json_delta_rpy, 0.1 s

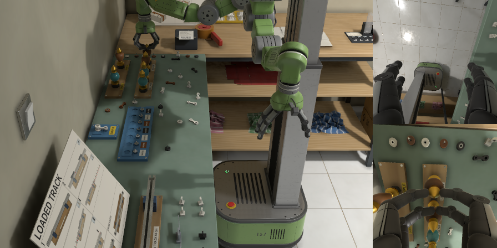R 547 -300 99, -1 0 -100, -100 -6 1, 17, tips 19 -17 130, 18 16 130, -18 9 127, -18 -8 127. L 54 565 210, 0 0 -100, 100 7 0, 126, tips 18 74 147, 18 -74 147, -18 -74 147, -18 74 147. Base. Camera 348 1728 1016, 0 -83 -56, -100 0 -1

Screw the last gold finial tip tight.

{"right": {"position": {"x": 3.9, "y": -2.2, "z": -0.8}, "rotation": {"roll": 0.0, "pitch": 0.0, "yaw": -12.6}, "grip": 0.02, "index": {"index_x": 0.0, "index_y": -1.0, "index_z": -0.8}, "middle": {"middle_x": 0.0, "middle_y": -1.4, "middle_z": -0.4}}}
